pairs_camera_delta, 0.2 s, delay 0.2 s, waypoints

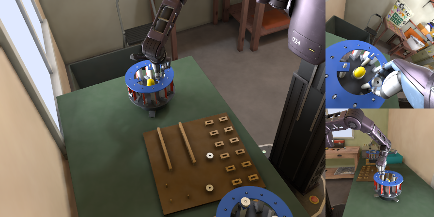R -13 -134 1247, 6 77 63, 22 -63 75, 18, tips 12 23 104, 20 53 105, 5 53 105, -8 35 47, -18 35 43. Base. Camera 1853, -9 -68 -73

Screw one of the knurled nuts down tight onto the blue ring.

position x=+0 y=-3 z=-1 rotation rx=-0.6 ry=-4.6 rz=-5.3 grip=+18 thumb thumb_x=+1 thumb_y=-10 thumb_z=+0 index index_x=+0 index_y=+11 index_z=+0 middle middle_x=+0 middle_y=+11 middle_z=+0 ring ring_x=+0 ring_y=+0 ring_z=+2 little little_x=+0 little_y=-1 little_z=+2 | base forward=+0 left=+0 turn_left=+0.0
